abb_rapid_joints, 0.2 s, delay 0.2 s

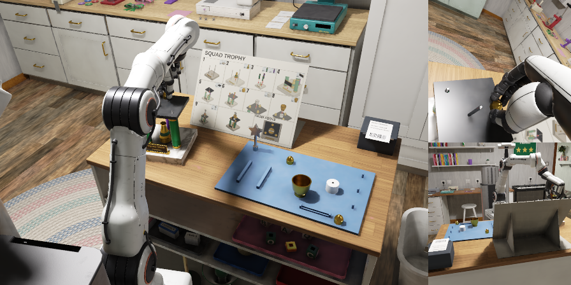R joints 1 22 71 8 74 -73, 718 97 975, -1 0 -100, 72 69 -1, 14, tips 20 49 176, 34 83 178, 9 84 178, -14 58 84, -30 58 76. Torso joints 308. Base. Camera -438 -347 1650, 78 19 -59, 20 -98 -5
MoveAbsJ [1.0,21.6,71.0,7.8,74.2,-72.9], vmax, fine, tool0;
g_MoveTo 13.9;
Set_thumb [20.2,48.7,176.1];
Set_index [33.7,83.4,177.8];
Set_middle [8.5,84.5,177.7];
Set_ring [-13.7,57.8,84.0];
Set_little [-30.4,57.9,75.7];
Set_torso [308.0];
Set_base [0.0,0.0,0.0];

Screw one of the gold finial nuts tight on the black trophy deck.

MoveAbsJ [-3.1,14.9,80.2,-1.3,58.7,-40.6], vmax, fine, tool0;
g_MoveTo 0.0;
Set_thumb [25.2,80.8,163.5];
Set_index [30.5,67.4,172.0];
Set_middle [7.8,68.7,170.9];
Set_ring [-14.7,59.1,80.1];
Set_little [-30.5,59.1,72.1];
Set_base [-0.1,-0.1,0.0];
